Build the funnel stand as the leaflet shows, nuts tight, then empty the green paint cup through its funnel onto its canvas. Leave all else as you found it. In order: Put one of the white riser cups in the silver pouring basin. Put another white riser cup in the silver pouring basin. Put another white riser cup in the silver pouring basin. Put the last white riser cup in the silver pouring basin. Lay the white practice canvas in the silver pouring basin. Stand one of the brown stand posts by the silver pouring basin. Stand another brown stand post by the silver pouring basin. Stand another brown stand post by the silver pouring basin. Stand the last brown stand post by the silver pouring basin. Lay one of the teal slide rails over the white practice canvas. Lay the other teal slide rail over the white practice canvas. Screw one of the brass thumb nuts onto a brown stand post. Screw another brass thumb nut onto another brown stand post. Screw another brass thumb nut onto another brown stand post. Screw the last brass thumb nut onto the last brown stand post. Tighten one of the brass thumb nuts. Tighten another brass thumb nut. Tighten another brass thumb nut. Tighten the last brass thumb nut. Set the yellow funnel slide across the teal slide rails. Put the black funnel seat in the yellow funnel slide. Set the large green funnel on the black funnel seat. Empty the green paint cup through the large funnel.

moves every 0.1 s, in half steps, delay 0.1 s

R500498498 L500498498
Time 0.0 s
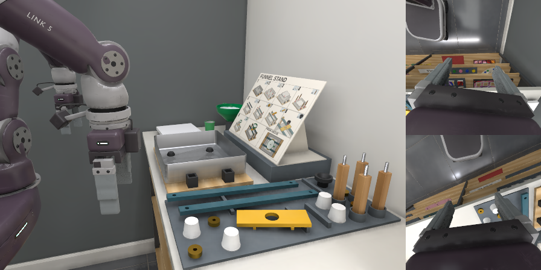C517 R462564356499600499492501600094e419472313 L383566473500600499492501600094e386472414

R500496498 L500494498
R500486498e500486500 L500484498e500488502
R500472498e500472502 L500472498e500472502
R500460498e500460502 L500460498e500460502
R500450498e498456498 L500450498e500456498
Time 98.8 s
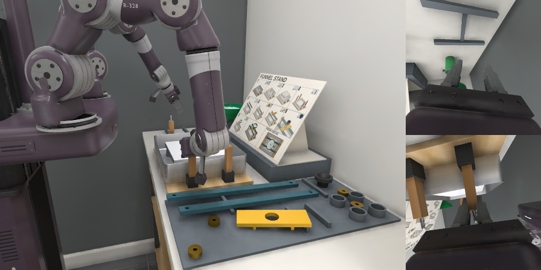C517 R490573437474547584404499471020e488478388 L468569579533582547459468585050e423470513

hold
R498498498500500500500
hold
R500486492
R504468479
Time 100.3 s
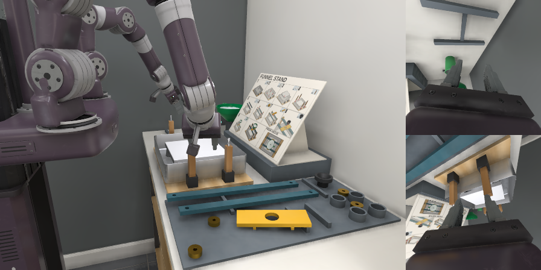C517 R501565427508576565400504507051e470457389 L468569579533582547459467585050e423470513

R530514489474546491500
R532516489474550495500
R538520488474560502500
R544524484470570511500
R536520486476560511500
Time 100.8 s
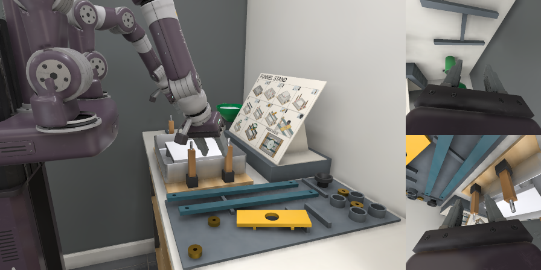C517 R510570424534588534413515547051e461456398 L468569579533582547459467585050e423470513

R517508494487532505500
hold
R500496498500500500500
hold
R500500500
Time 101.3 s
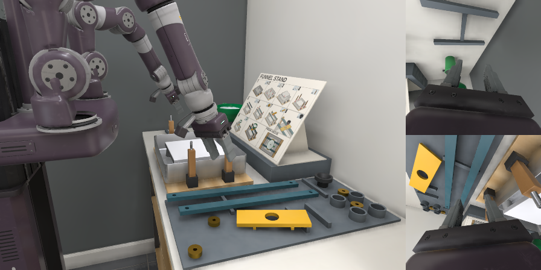C517 R514573423535593513428518567051e462458403 L468569579533582547459468585050e423470513

hold
R500500498500500500496e507498503
R511508496503520512500
R525520495502546530500
R536528494501558543500e616500534
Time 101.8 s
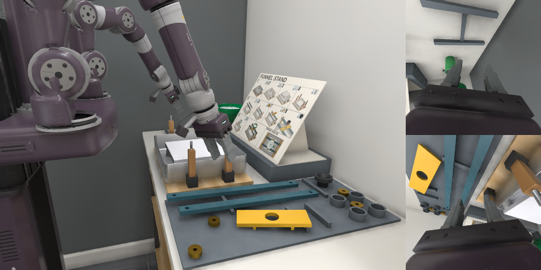C517 R515574423533594512431515571047e466457404 L468569579533582547459468585050e423470513

R538534494496564550500
R527530500499564551500
R516516509500546539500
R510506498496524517500
hold
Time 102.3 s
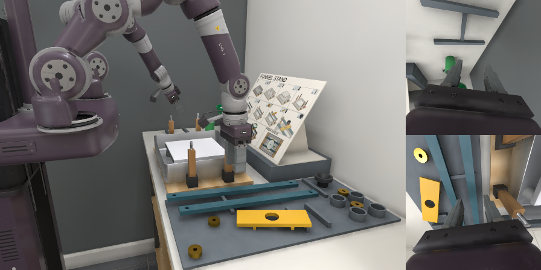C517 R523580422501600501467500595047e486463409 L469569579533582547459467585050e423470512

R500498498500502500500
hold
hold
hold
hold
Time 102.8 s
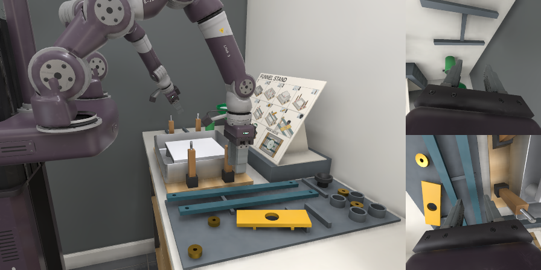C517 R523580421498600499471500596047e487464409 L468569579533582547459468585050e423470512

hold
R500500498
hold
hold
R499526496
R501552496502500498500
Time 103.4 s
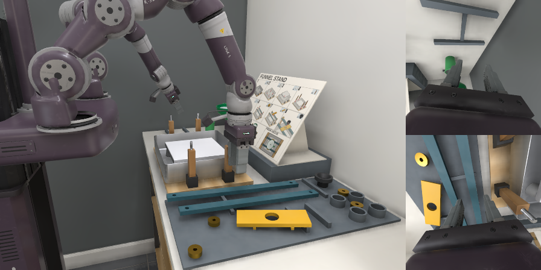C517 R524581421499600500471500596047e487464409 L468569579533582547459468585050e423470512

R501566496
R500564498
R498556498
R498544498
R498524498
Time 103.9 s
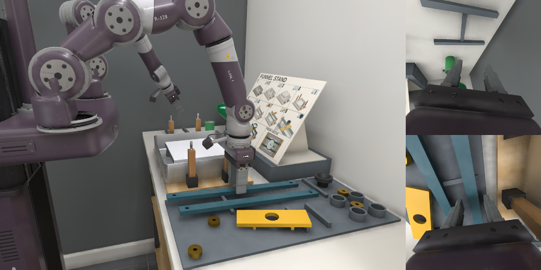C517 R524597421499600500471500596047e494476411 L468569579533582547459467585050e423470512

hold
hold
R498498498500500500460
R500498498500500500460
R500498498500500500460
R500498498500500500477
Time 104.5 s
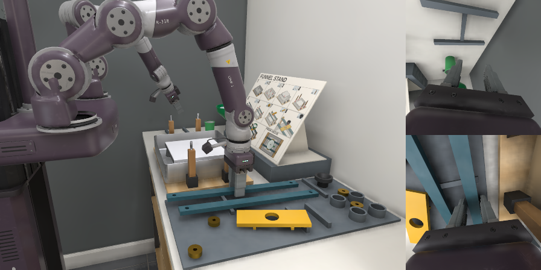C517 R524599421499600500471500596023e495479411 L468569579533582547459468585050e423470512

R498494498
R498472498
R498448498
R498438498
R498446498
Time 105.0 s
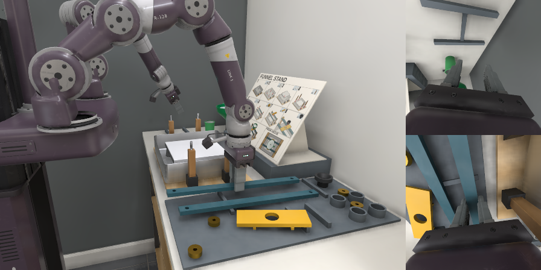C517 R524594421499600500471500596024e493474411 L469569579533582547459467585050e423470512

R500468498
R500488498
hold
hold
R496474499
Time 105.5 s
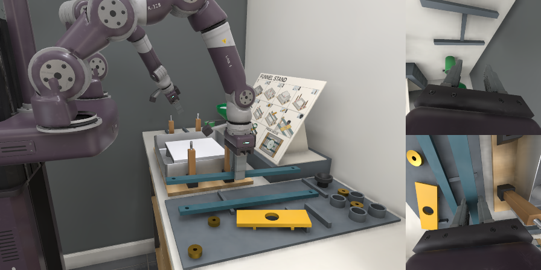C517 R524587421499600500471500596024e490469410 L468569579533582547459468585050e423470513

R491446496
R480416494
R472402494500498500500
R466408505500488500500
R468426521500478500500
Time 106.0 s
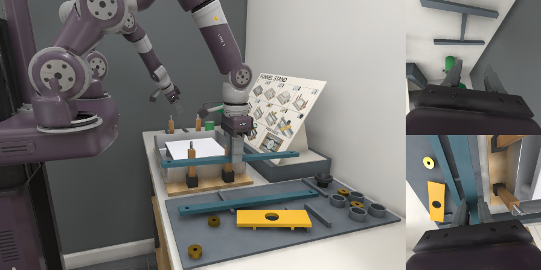C517 R521571420500600500471500596024e481457407 L468569579533582547459468585050e423470512

R475452538500468500500
R483476547500464500500
R489492552500462500500
R489496552500462500500
R489498552502462500500
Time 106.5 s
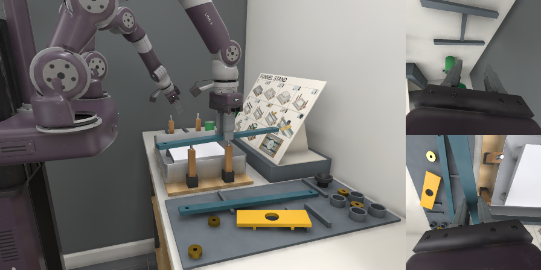C517 R515560430500600500445501584024e473450411 L468569579533582547459468585050e423470513

R489498552502462500500
R491496553502462500500
R491498553502462500500
R491498553502462500500
R489498554500462500500
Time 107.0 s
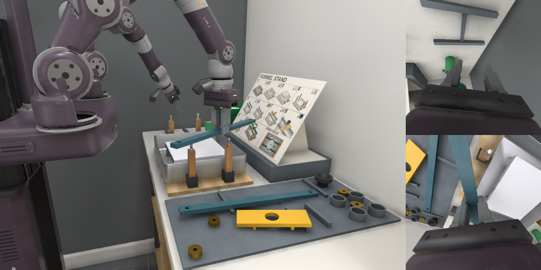C517 R513560445500600500420500559024e472452418 L468569579533582547459467585050e423470512

R489496554500462498500
R491496555502464498500
R489498555502464500500
R489498555502462500500
R489498555502462500500
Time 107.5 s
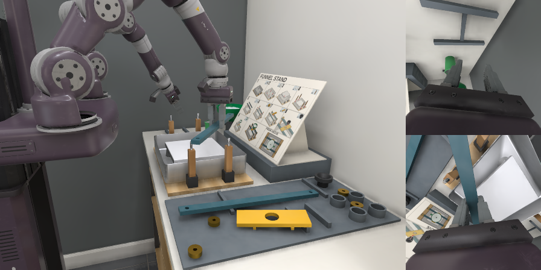C517 R511560460501600500404501528024e470455426 L468569579533582547459468585050e423470512

R489496555502462500500
R489498555500464500500
R490498557502464500500
R488496560504462501500
R488498558507462503500
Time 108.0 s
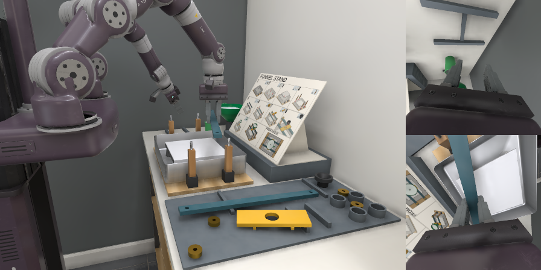C517 R509560476500600501400501494024e470461434 L468569579533582547459467585050e423470512

R491506545505472503500
R494512528504482501500
R496508511
hold
R499498496500500500500
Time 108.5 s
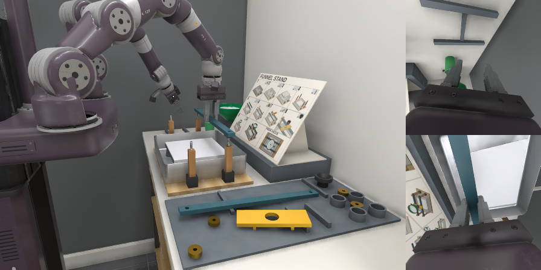C517 R507562486498600504404499471024e470466439 L468569579533582547459468585050e423470512

R499498496
hold
hold
R498506498
R497514497
R499518496
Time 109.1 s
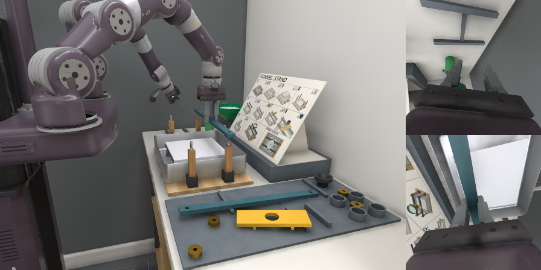C517 R507563486498600504404499471024e470466440 L468569579533582547459468585050e423470512

R500518498
hold
hold
hold
hold
R500516498
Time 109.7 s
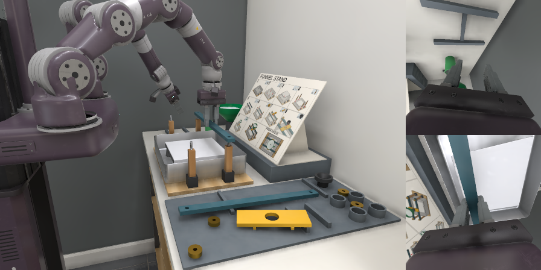C517 R507566486498600504404499471024e471468440 L468569579533582547459468585050e423470512

R500530498
R499524496
hold
hold
hold
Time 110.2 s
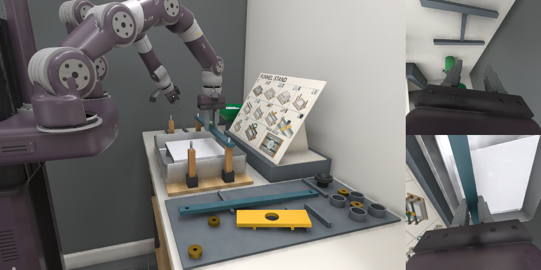C517 R507571486498600504404499471024e472470441 L468569579533582547459468585050e423470512

R498500498500500500523
hold
hold
hold
R499494496
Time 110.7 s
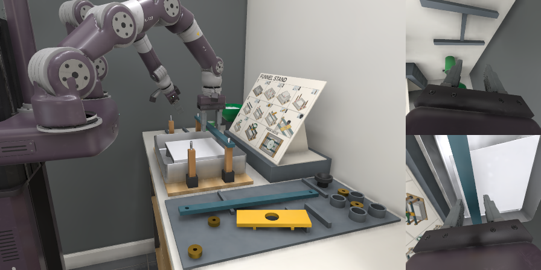C517 R507571486498600504404499471047e472471442 L468569579533582547459468585050e423470512

R501474496497500497500
R501448494495502495500
R500428492
R503422483498506498500
R516444450500524500500
